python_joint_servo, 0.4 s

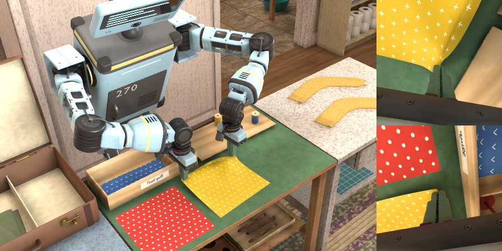R joints 113 18 -105 97 -95 75 -9, 465 -38 838, 0 1 -100, -100 0 0, 2. L joints 116 39 -109 107 85 -73 -15, 472 182 838, 0 1 -100, -99 -12 0, 2. Torso joints 418. Base. Camera 1589 -725 2047, -68 43 -60, 57 82 -5
right.servo_j([1.967, 0.313, -1.825, 1.701, -1.658, 1.301, -0.163])
right.gripper.move(0.002)
left.servo_j([2.026, 0.679, -1.905, 1.862, 1.481, -1.267, -0.256])
left.gripper.move(0.002)
torso.move(0.418)
base.move(0.000, 0.000, 0.000)

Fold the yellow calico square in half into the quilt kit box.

right.servo_j([2.114, 0.334, -1.714, 1.738, -1.481, 1.446, -0.169])
right.gripper.move(0.001)
left.servo_j([2.196, 0.705, -1.821, 1.895, 1.679, -1.419, -0.343])
left.gripper.move(0.000)
torso.move(0.417)
